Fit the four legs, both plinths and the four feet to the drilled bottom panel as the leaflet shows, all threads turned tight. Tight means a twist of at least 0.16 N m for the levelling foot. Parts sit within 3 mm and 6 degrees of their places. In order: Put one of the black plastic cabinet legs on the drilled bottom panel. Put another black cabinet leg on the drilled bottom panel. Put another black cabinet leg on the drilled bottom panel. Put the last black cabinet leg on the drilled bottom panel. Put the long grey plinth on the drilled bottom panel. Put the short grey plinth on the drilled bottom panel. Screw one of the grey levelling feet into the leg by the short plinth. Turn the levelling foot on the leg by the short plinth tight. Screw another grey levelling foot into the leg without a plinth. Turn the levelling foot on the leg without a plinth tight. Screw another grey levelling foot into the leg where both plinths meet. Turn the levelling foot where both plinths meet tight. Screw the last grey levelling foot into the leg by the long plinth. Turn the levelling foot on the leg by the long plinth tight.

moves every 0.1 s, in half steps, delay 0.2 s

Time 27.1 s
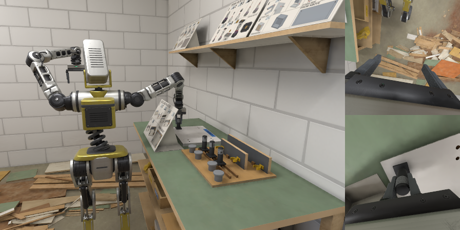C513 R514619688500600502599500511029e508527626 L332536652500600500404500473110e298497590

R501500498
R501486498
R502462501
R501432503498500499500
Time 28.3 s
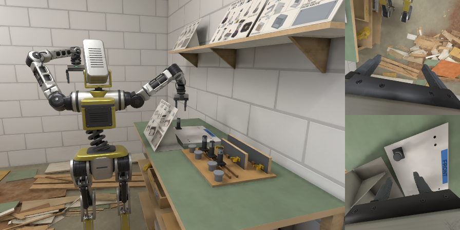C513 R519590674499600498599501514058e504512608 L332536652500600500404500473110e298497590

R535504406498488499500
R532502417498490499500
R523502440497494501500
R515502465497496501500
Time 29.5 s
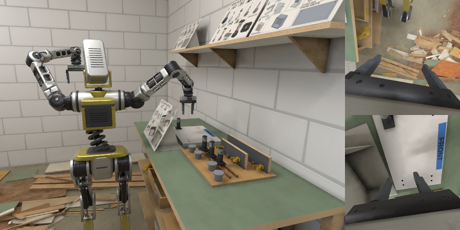C513 R529590648499600497597502525058e502509588 L332536651500600500404500473110e298497590

B458500501
B449500501
B443500501
B439500501
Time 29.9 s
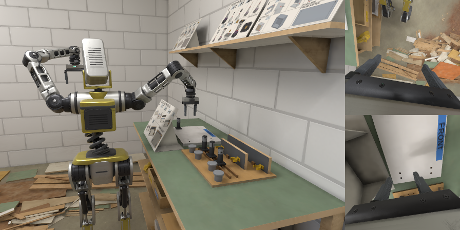C513 R533590633499600497597502525058e505509576 L336536636500600500404500472110e301497577

B436500501
B435500501
B437500502
B440500502
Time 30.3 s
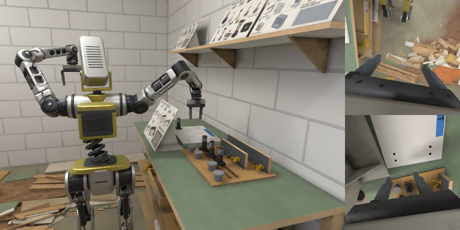C513 R541590607499600497597502525058e512509551 L344536609500600500404500472110e309497551

B445500501
B452500500
B461500501
B470500501
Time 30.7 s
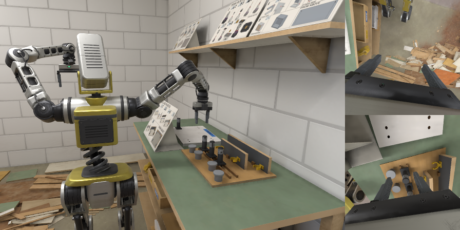C513 R548590582499600497597502525058e520509525 L351536583500600500404500472110e316497525

B480500500
B491500500
hold
R498502504
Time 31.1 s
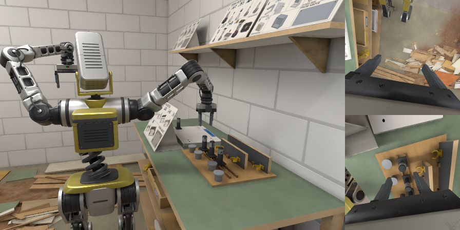C513 R551590571499600498597502525058e524509512 L354536572500600500404500472110e320497511

hold
hold
hold
hold
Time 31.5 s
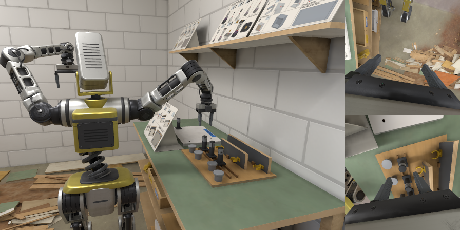C513 R551590572499600497597502526058e524509512 L354536573500600500404500471110e320497511

R501526498503498499500
R500550496505494498500
R500552496
R500540500
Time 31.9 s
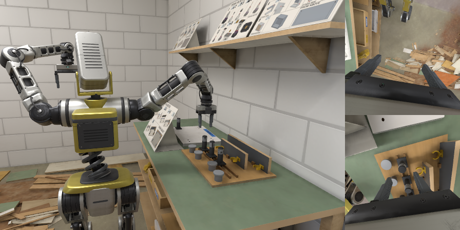C513 R551596571500600499596500528058e525511511 L354536572500600500404500471110e320497511

R500522500
hold
R500500500
hold
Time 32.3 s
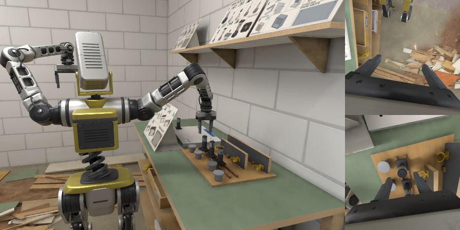C513 R551601571500600500596500528058e526512512 L354536572500600500404500471110e320497511

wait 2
R499524502
R498548504
R499562502
R500564500
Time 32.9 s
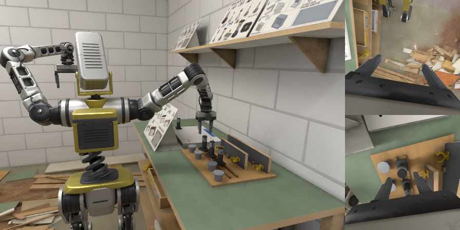C513 R551603571500600500596500528058e527513513 L354536572500600500404500471110e320497511

R500550500503500499500
R502534501
R500516500
hold
